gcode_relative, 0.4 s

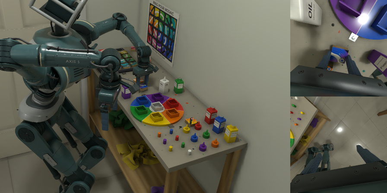R 361 -411 300, 0 0 -100, 0 -100 0, 110. L 374 292 30, 0 0 -100, -67 -75 0, 47. Base. Camera 566 -1245 923, -9 84 -53, 99 15 7

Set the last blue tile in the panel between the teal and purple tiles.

T2 G91 G1 X-44.1 Y48.7 Z42.2 A0.0 B-0.1 C-2.3 S39.1
